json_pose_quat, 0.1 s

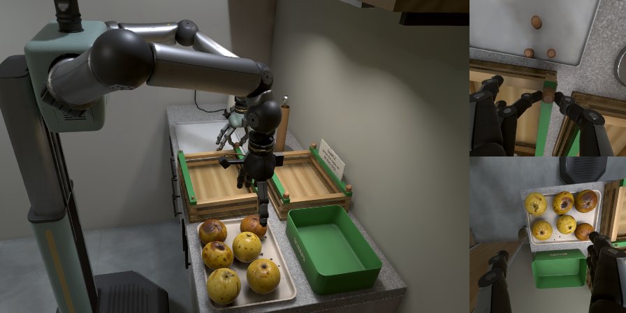R 505 -454 301, 0 0 -100, 0 100 0, 126, tips 0 -75 145, 23 74 147, 0 74 147, -23 74 147. L 602 149 117, -7 -2 -100, 99 10 -7, 15, tips 0 18 144, 23 -78 145, 0 -14 146, -23 -78 145. Base. Camera 278 -1125 863, 21 83 -53, 98 -21 5
{"right": {"position": [0.505, -0.454, 0.301], "rotation": [0.001, 0.000, -1.000, -0.001], "gripper": 0.126, "thumb": [0.000, -0.075, 0.145], "index": [0.023, 0.074, 0.147], "middle": [0.000, 0.074, 0.147], "ring": [-0.023, 0.074, 0.147]}, "left": {"position": [0.602, 0.149, 0.117], "rotation": [0.020, -0.669, -0.742, 0.029], "gripper": 0.015, "thumb": [0.000, 0.018, 0.144], "index": [0.023, -0.078, 0.145], "middle": [0.000, -0.014, 0.146], "ring": [-0.023, -0.078, 0.145]}, "base": [0.000, 0.000, 0.000]}

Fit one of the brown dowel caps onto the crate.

{"left": {"position": [0.602, 0.149, 0.120], "rotation": [0.019, -0.669, -0.742, 0.028], "gripper": 0.001, "thumb": [0.000, 0.017, 0.144], "middle": [0.000, -0.013, 0.146]}}
